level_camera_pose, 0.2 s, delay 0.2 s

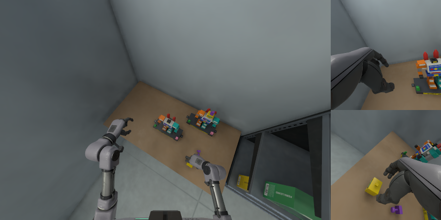R 197 909 -26, 0 100 0, -85 0 52, 60, tips 15 9 125, 24 84 125, 5 84 126, -11 40 66, -27 38 59. L -214 648 185, 29 91 31, -7 34 -94, 32, tips 15 -14 124, 23 -78 126, 5 -43 74, -11 -40 66, -27 -38 59. Base. Head 0 66. Camera 980, 0 91 41, 100 0 0
R549727244500600500415500552060t500500500i500500500m500500500r500500500l500500500 L446662296529591531493534406032t500500500i500500500m500500500r500500500l500500500 B500500500 E500500

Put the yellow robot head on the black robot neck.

R548732242500600500415500552060m500499500r500500499 L447662296529591531493534406032t500499500i500501500
